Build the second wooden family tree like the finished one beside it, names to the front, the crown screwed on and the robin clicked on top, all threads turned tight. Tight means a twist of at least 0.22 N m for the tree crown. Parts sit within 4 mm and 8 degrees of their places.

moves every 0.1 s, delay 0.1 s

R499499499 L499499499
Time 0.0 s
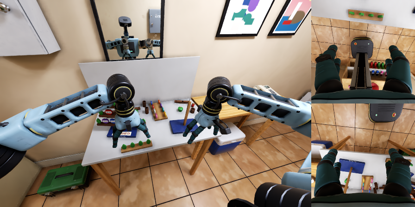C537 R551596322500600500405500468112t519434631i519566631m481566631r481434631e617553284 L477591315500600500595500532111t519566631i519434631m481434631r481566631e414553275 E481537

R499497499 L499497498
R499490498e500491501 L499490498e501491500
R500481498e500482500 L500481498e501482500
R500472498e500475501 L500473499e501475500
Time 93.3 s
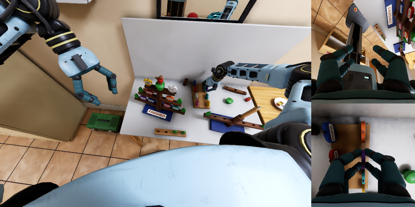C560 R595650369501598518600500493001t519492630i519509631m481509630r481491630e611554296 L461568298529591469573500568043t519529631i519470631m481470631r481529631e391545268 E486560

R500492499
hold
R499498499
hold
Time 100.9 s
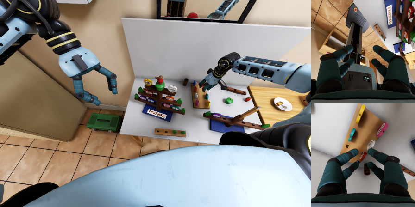C560 R582636360494599514408500461019t519482631i519518631m481518631r481482631e617551287 L461569298529591469573500568043t519529631i519470631m481470631r481529631e391545268 E486560

R490516552513529502500
R491516546512526501500
R493516536510521501500
R494515526508516500500
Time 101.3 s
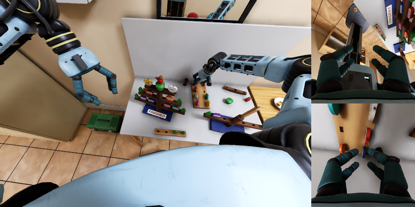C560 R579642379499596529400500496019t519482631i519518631m481518631r481482631e608552300 L461569298529591469573500568043t519529631i519470631m481470631r481529631e391545268 E486560

R497512514505509500500
R498509506
hold
R500502499
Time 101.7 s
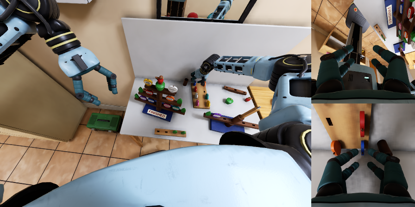C560 R578646385502594534400500507019t519482631i519518631m481518631r481482631e602555305 L461568298529591469573500568043t519529631i519470631m481470631r481529631e391545268 E486560

hold
hold
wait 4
R500501498
R500504498
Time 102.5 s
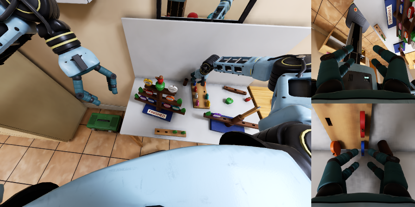C560 R578646385502594534400500507019t519482631i519518631m481518631r481482631e602556305 L461568298529591469573500568043t519529631i519470631m481470631r481529631e391545268 E486560

R500509499
R500513499
R499516498
R500516498
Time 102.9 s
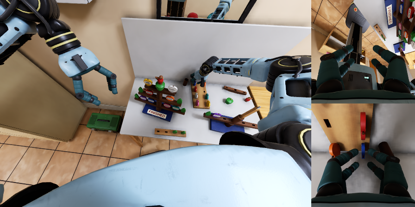C560 R578650385502594534400500507019t519482631i519518631m481518631r481482631e600558306 L461568298529591469573500568043t519529631i519470631m481470631r481529631e391545268 E486560

R500512498
R500508498
R499504499
hold
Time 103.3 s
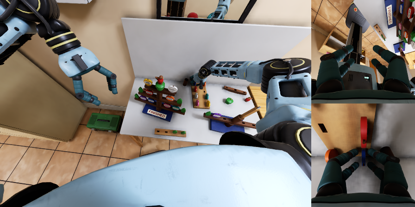C560 R578655385502594534400500507019t519482631i519518631m481518631r481482631e599560306 L461568298529591469573500568043t519529631i519470631m481470631r481529631e391545268 E486560

hold
Rt500504500i500494499m500495500r500504500
hold
Rt500504500i500494500r500504500
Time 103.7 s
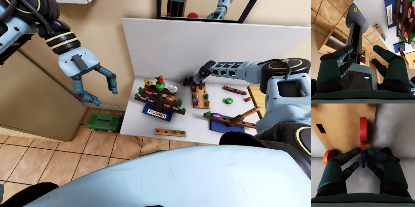C560 R578655385502594534400500507015t519484631i519516631m481516631r481484631e599560307 L461569298529591469573500568043t519529631i519470631m481470631r481529631e391545268 E486560

Rt500504500i500495500m500495500r500504500
Rt500504500i500496500m500495500r500504500
Rt500504500i500495500m500495500r500504500
Rt500499500i500499500m500495500r500504500
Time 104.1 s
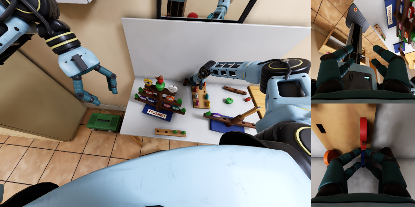C560 R578655385502594534400500507006t519489631i519511631m481511631r481488631e599560307 L461568298529591469573500568043t519529631i519470631m481470631r481529631e391545268 E486560

Rt500504498i500493497m500493497r500506498
Rt500514493i500478488m500479488r500521489
Rt500523487i500467477m500468477r500533478
Rt500525485i500464474m500465474r500536474
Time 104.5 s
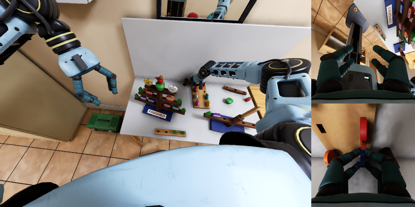C560 R578655385502594534400500507002t519490630i519509631m481508630r481490631e599560306 L461569298529591469573500568043t519529631i519470631m481470631r481529631e391545268 E486560

R500495498t500524486i500465474m500466475
R500491498
R500485498
R499482498
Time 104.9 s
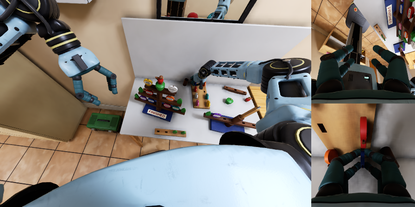C560 R578654385502594534400500507001t519491630i519508630m481508630r481490630e600559306 L461569298529591469573500568043t519529631i519470631m481470631r481529631e391545268 E486560

R499482499
R499487499
R499492499
hold
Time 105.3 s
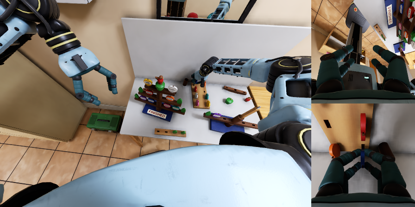C560 R578648385502594534400500507001t519491630i519508630m481508630r481490630e602557305 L461568298529591469573500568043t519529631i519470631m481470631r481529631e391545268 E486560

hold
hold
R500493497500496500500
R500486494500490499500
R499474489500481499500
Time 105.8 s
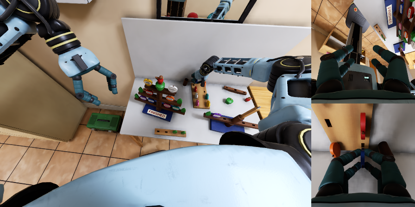C560 R578647384502594534400500504001t519491630i519508630m481508630r481490630e603556303 L461569298529591469573500568043t519529631i519470631m481470631r481529631e391545268 E486560

R499464485500472499500
R499453481500464499500
R499447478501458499500
R501450475500454499500
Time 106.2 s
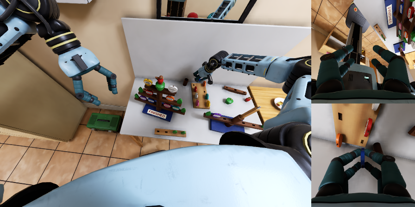C560 R578636380493594534403502475001t519491630i519508630m481508630r481490630e610552297 L461568298529591469573500568043t519529631i519470631m481470631r481529631e391545268 E486560

R503457473500452499500
R506468472499451500500
R509477470499451500500
R511486468499452501500
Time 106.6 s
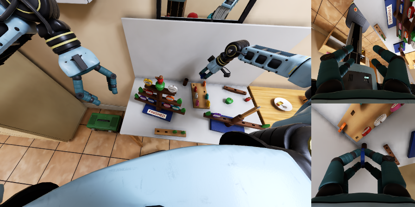C560 R579619370475594523439503421001t519491630i519508630m481508630r481490630e618550286 L461569298529591469573500568043t519529631i519470631m481470631r481529631e391545268 E486560

R513491466499452501500
R514493465498452501500
R513494465498452501500
R513495466498452501500
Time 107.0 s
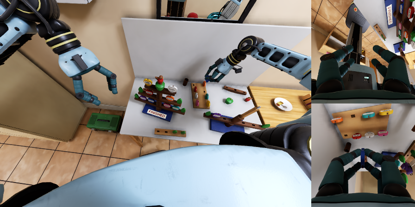C560 R583616358466594503494502400001t519491630i519508630m481508630r481490630e620550282 L461568298529591469573500568043t519529631i519470631m481470631r481529631e391545268 E486560

R512495467498452501500
R512495469498451500500
R512496470499451500500t500523487r500535474
R512497472499452500500e499496503 Le501500500
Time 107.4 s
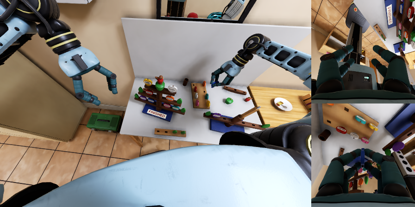C560 R588614346470594482552500415001t519491630i519508630m481508630r481490630e620550281 L461569298529591469573500568043t519529631i519470631m481470631r481529631e391545268 E486560

R512498473499452500500
R512498474499452500500
R512499474499452500500
R511499474499452500500
